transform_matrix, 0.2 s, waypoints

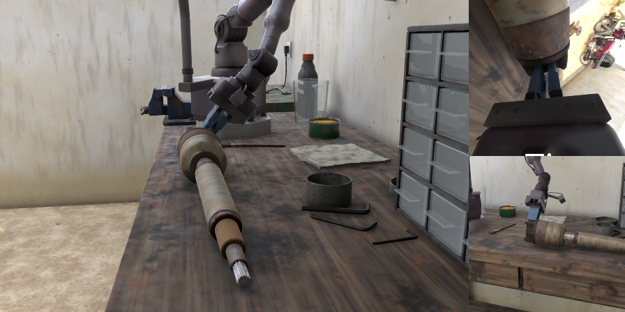R 139 -402 978, -57 -31 -76, -60 -47 65, 9. Camera 626 -1290 1169, -42 87 -25, 90 43 -2
matrix: 0.558 -0.600 -0.574 0.139 -0.826 -0.471 -0.310 -0.402 -0.085 0.646 -0.758 0.978; gripper: 0.009

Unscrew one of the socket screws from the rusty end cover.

matrix: 0.556 -0.379 -0.740 0.141 -0.827 -0.345 -0.445 -0.400 -0.086 0.859 -0.505 0.975; gripper: 0.000
